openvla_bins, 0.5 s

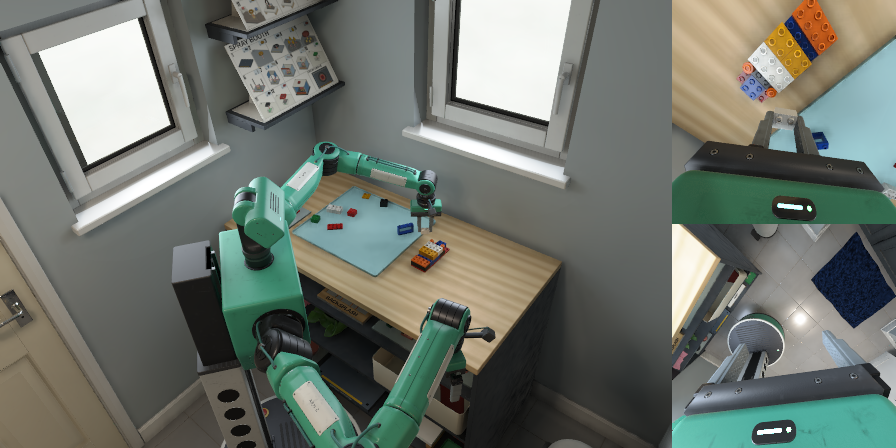R 264 366 1284, 8 78 62, 20 60 -78, 110. L 338 16 2018, 8 78 62, -99 1 11, 30. Base. Camera 1374, -8 -78 -62

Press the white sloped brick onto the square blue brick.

128 128 128 128 128 128 255 163 139 114 133 185 174 40 128 128 128
